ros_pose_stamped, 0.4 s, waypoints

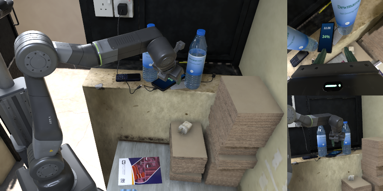R 158 550 473, -26 53 -81, 96 25 -14, 60. Camera 680 -18 1013, -60 48 -64, 63 78 -1
pose: {position: {x: 0.1582, y: 0.5499, z: 0.4733}, orientation: {x: -0.599, y: -0.739, z: -0.129, w: 0.279}}
gripper: {position: 0.0602}

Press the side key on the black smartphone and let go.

pose: {position: {x: 0.1603, y: 0.5479, z: 0.4737}, orientation: {x: -0.600, y: -0.741, z: -0.129, w: 0.274}}
